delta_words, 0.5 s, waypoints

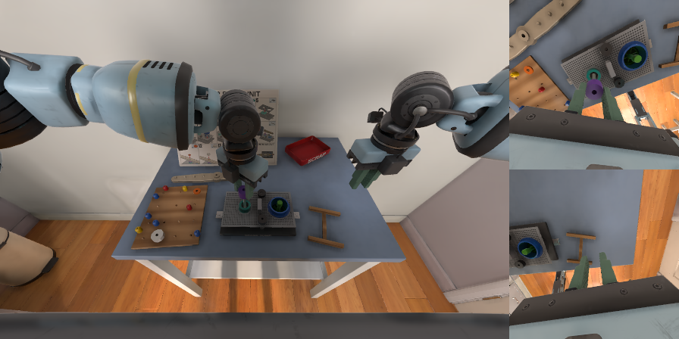R 262 326 269, 0 100 0, 99 0 11, 21. L -29 355 268, 0 100 0, 77 0 -63, 29. Base. Head 0 46. Camera 488, 0 72 69, 100 0 0

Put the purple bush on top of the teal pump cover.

L left 3 down 9 away 1 tipnear 2 tipright 2 close 8 B500500500 E500500
